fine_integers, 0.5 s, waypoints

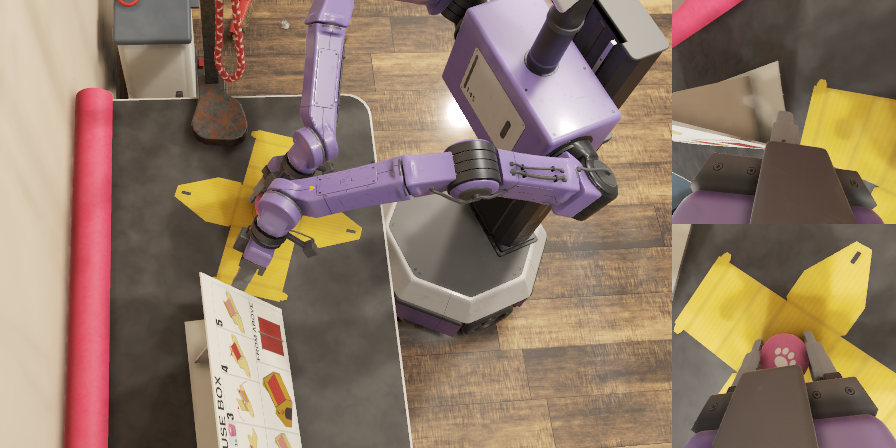R 610 -33 26, 53 8 -85, 13 -99 -1, 55. L 725 116 87, 49 23 -84, -52 -69 -50, 0. Base. Camera 947 646 1654, -26 -33 -91, -90 42 10
61001,-3316,2626,-29687,-1973,-8562,5523,72460,11642,8662,-25058,9360,-5570,0,0,0,0

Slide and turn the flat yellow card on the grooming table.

61005,-3333,2600,-29680,-1973,-8576,9400,72438,11634,8687,-25057,9358,-5575,0,1,0,-2
